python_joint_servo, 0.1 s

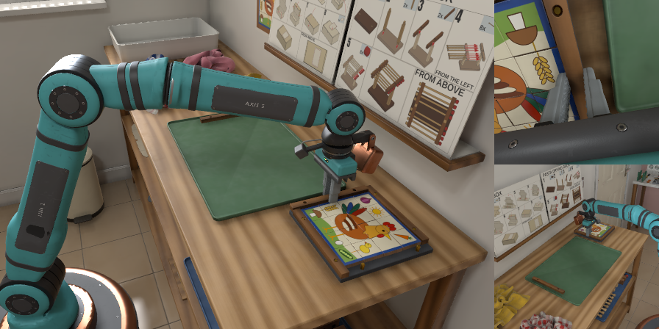R joints 33 19 83 0 78 -17, 718 -431 35, 0 0 -100, 28 96 0, 18. Camera 70 -945 646, 51 67 -55, 80 -61 0
arm.servo_j([0.580, 0.329, 1.441, 0.001, 1.365, -0.300])
arm.gripper.move(0.018)

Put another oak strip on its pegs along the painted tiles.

arm.servo_j([0.580, 0.329, 1.442, 0.000, 1.365, -0.299])
arm.gripper.move(0.032)
